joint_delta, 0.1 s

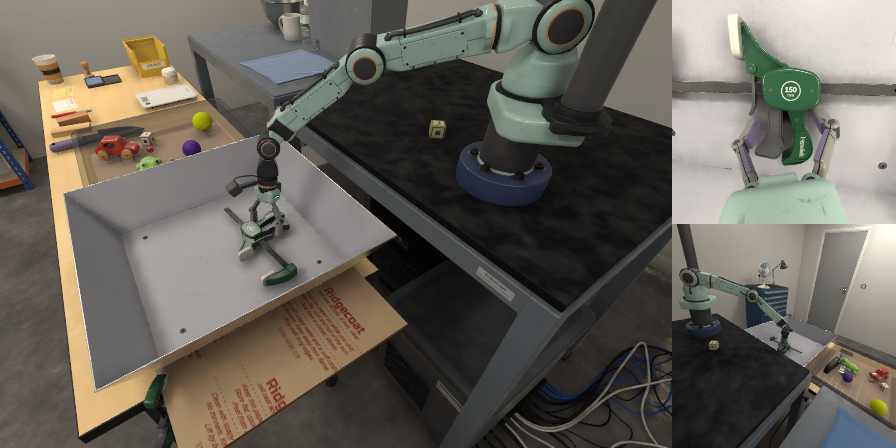R joints -3 97 -9 41 -25 32 -48, 500 65 16, 9 22 -97, 93 -37 0, 66. Camera 214 648 581, 14 -73 -67, -98 -19 -1

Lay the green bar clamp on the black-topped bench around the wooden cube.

R500500500500500500500460
